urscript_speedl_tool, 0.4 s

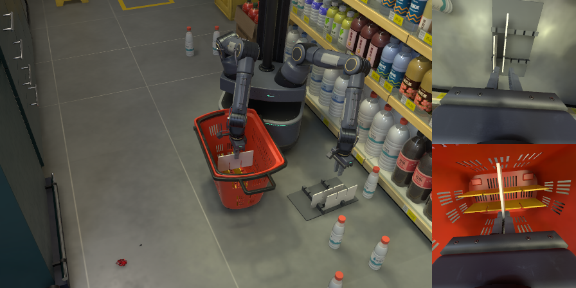R 101 1420 1537, -1 100 0, -27 0 96, 3. L 588 1443 1451, 0 100 0, -42 0 91, 20. Base. Camera 1664, 0 66 75, 100 0 0

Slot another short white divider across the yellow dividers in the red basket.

speedl(in_tool([-0.002, -0.004, 0.043, 0.00, 0.00, 0.00]), a=5) # right
rq_move(255) # right
speedl(in_tool([0.021, 0.002, 0.056, 0.00, 0.00, 0.00]), a=5) # left
rq_move(208) # left
set_base([0.000, 0.000, 0.000])
